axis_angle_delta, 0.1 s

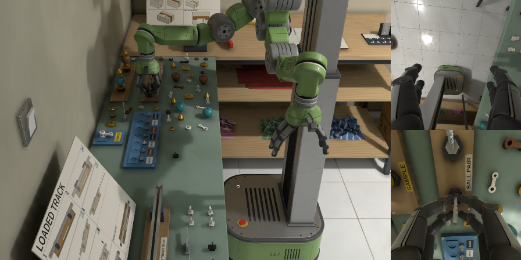R 547 -74 42, 0 -1 -100, -100 3 0, 7, tips 19 -10 146, 18 12 146, -18 11 146, -18 -11 147. L 52 565 210, 0 0 -100, 100 7 0, 126, tips 18 74 147, 18 -74 147, -18 -74 147, -18 74 147. Base. Camera 342 1677 1016, 1 -83 -56, -100 0 -1

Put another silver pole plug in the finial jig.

right position: -0.2 0.1 -1.5; rotation: 0.68 0.72 0.09 0.6; thumb: 0.0 -0.1 0.1; index: 0.0 -0.2 0.1; middle: 0.0 0.0 0.0; ring: 0.0 0.0 0.0
left position: 0.0 0.0 0.0; rotation: 0.13 0.99 -0.01 0.1
base: 0.0 0.0 0.0
